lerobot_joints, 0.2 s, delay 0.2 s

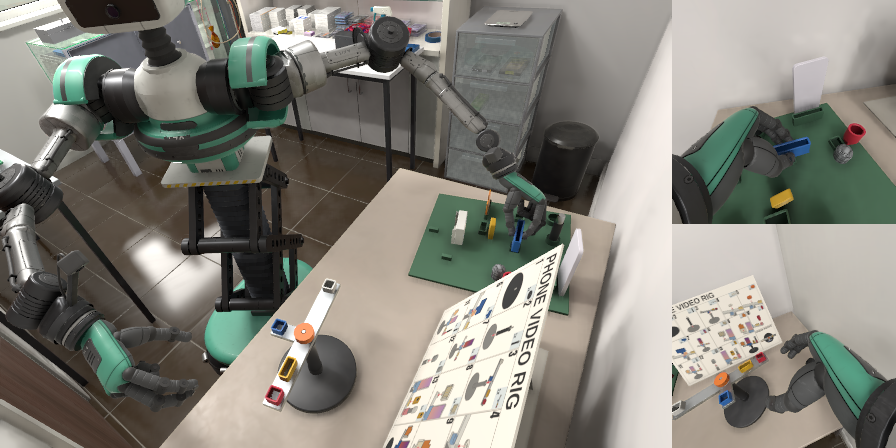R joints 83 8 -77 54 107 -40 23, 610 164 212, -31 70 -64, 92 40 -1, 72, tips 14 3 124, 24 90 126, 6 91 125, -10 40 66, -21 39 60. L joints 84 121 -116 80 140 -13 2, 213 770 62, 48 -17 -86, -33 -95 0, 10, tips 15 -33 124, 24 -58 126, 6 -59 125, -10 -40 61, -21 -40 55. Torso joints 268. Base. Camera 869 475 721, -72 -14 -68, -7 99 -12
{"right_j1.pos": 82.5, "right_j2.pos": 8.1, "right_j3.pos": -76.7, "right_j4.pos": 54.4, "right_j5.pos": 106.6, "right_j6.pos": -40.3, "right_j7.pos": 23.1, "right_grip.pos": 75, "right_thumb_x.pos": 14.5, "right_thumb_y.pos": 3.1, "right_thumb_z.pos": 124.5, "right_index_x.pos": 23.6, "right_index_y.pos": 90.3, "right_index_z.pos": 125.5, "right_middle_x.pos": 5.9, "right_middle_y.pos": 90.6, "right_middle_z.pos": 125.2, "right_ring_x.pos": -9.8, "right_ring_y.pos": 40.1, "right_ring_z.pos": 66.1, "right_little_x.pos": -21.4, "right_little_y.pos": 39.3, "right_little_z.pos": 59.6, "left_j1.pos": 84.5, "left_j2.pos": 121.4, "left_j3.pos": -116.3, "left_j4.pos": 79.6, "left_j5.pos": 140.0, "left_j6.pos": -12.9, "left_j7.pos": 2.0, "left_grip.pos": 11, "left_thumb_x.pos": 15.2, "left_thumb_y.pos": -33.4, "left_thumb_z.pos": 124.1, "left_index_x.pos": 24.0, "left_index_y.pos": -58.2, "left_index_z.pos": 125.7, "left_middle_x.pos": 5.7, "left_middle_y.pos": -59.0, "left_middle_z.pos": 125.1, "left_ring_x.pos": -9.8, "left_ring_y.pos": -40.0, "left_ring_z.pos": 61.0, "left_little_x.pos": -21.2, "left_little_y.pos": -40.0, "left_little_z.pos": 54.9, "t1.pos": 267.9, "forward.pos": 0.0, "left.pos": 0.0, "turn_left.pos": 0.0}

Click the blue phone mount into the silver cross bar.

{"right_j1.pos": 82.5, "right_j2.pos": 8.0, "right_j3.pos": -76.7, "right_j4.pos": 54.3, "right_j5.pos": 106.6, "right_j6.pos": -40.3, "right_j7.pos": 23.0, "right_grip.pos": 75, "right_thumb_x.pos": 14.2, "right_thumb_y.pos": 3.2, "right_thumb_z.pos": 124.4, "right_index_x.pos": 23.6, "right_index_y.pos": 90.5, "right_index_z.pos": 125.5, "right_middle_x.pos": 5.8, "right_middle_y.pos": 90.8, "right_middle_z.pos": 125.2, "right_ring_x.pos": -9.5, "right_ring_y.pos": 40.2, "right_ring_z.pos": 65.7, "right_little_x.pos": -20.7, "right_little_y.pos": 39.3, "right_little_z.pos": 58.8, "left_j1.pos": 87.8, "left_j2.pos": 123.2, "left_j3.pos": -113.4, "left_j4.pos": 79.4, "left_j5.pos": 140.4, "left_j6.pos": -19.7, "left_j7.pos": -0.2, "left_grip.pos": 0, "left_thumb_x.pos": 16.4, "left_thumb_y.pos": -46.8, "left_thumb_z.pos": 119.8, "left_index_x.pos": 22.6, "left_index_y.pos": -51.1, "left_index_z.pos": 123.1, "left_middle_x.pos": 5.4, "left_middle_y.pos": -52.8, "left_middle_z.pos": 122.4, "left_ring_x.pos": -9.8, "left_ring_y.pos": -40.9, "left_ring_z.pos": 57.5, "left_little_x.pos": -21.1, "left_little_y.pos": -40.6, "left_little_z.pos": 53.2, "t1.pos": 267.9, "forward.pos": -0.1, "left.pos": 0.0, "turn_left.pos": 0.0}
